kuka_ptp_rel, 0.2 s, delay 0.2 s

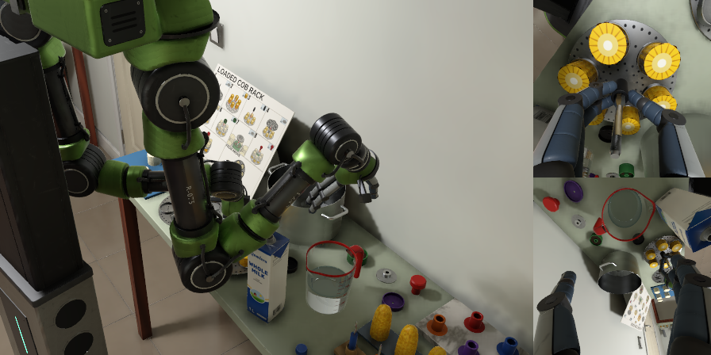R joints 26 -1 138 13 -94 -163, 445 -322 1167, 18 30 -94, -86 50 -1, 126, tips 0 -75 145, 12 74 147, -12 74 147. L joints -50 0 96 -38 -89 -99, 383 -37 921, -2 -2 -100, 84 54 -3, 14, tips 0 15 145, 12 -15 147, -12 -17 146. Torso joints 785. Base. Camera -398 -859 1902, 61 55 -57, 69 -72 3

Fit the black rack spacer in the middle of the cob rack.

L: GRIP(19.5)
L: SET_thumb({thumb_x 0.0, thumb_y 4.4, thumb_z 0.7})
L: SET_index({index_x 0.0, index_y -3.9, index_z 0.6})
L: SET_middle({middle_x 0.0, middle_y -3.9, middle_z 0.6})
